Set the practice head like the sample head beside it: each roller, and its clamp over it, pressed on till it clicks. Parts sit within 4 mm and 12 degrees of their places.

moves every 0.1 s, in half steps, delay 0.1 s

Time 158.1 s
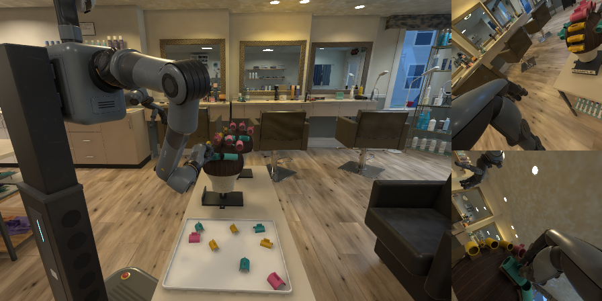C518 R481573464554533578490411544000t517536624i524553625m506552624r486543556e476497380 L401560565500600500449500414096t517513622i529394623m506393625r482393621e301537536

R484492459495474486500t500494500i501508500m500508500r500498504 L497500500
R493510465492468486500t500489500i501513500m500513500r500499505
R501528472492466486500t500486499i501516499m500516500r500499505 L501500502
R508538481492464489500t500491500i501511500r500499505
R513544487490464490500r500499505
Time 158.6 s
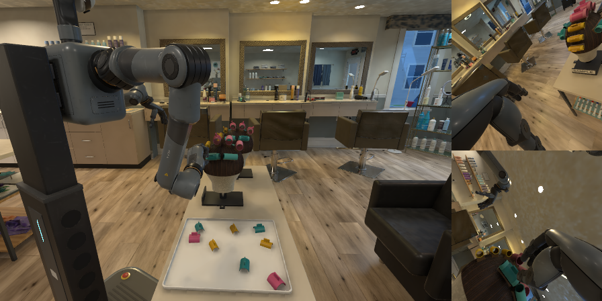C518 R478575455536533588468416544027t517524624i525568624m506567624r487542561e477494381 L401560565500600500449500414096t517513622i529394623m506393625r482393621e301537536

R518546491487466493500r500499504
R524546495485466494500r500499503
R528544497484466495500
R530544497482466496500
R533542497479468496500
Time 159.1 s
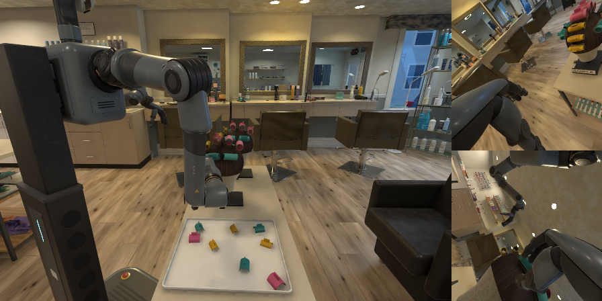C518 R483586453511541590450424541033t517522624i526571625m506571624r487540567e478500382 L400560565500600500449500414096t517513622i529394623m506393625r482393621e301537536

R534540499479470496500
R534538499476470495500
R536536500475470494500
R534534499474472492500
R532530499474472492500
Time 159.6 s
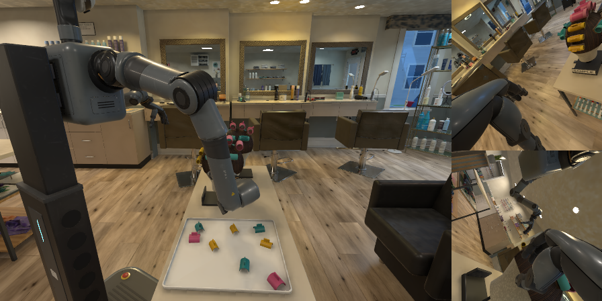C518 R491598453487559579434435538033t517522624i526571625m506571624r487540567e480508388 L400560565500600500449500414096t517513622i529394623m506393625r482393621e301537536

R533528497476472491500
R532528496477472490500
R528526494476474488500
R526524491476472488500
R524522489477472487500
